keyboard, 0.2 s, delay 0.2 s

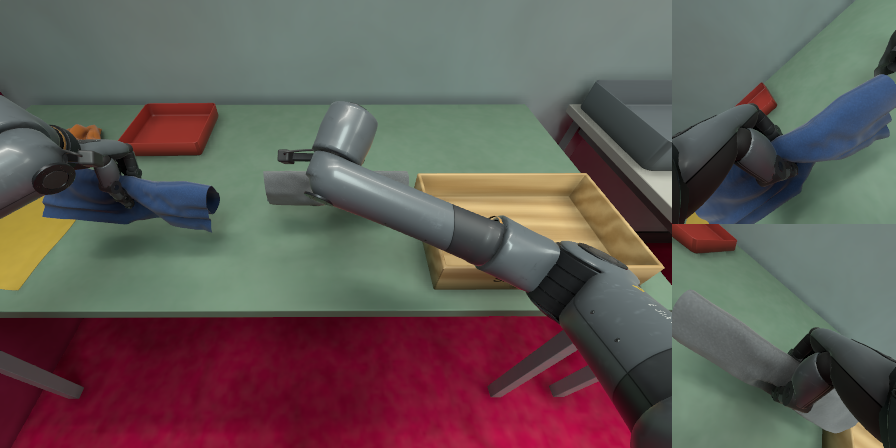R -2 433 477, 0 100 0, 2 0 100, 5, tips 16 26 123, 24 48 124, 6 48 124, -15 70 120. L -375 395 426, 0 100 0, -5 0 -100, 10, tips 16 -25 124, 24 -53 126, 6 -50 126, -13 -49 122. Base. Head 0 49. Camera 536, 0 75 66, 100 0 0

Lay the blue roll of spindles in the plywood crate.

R> x5 L> r1 x10
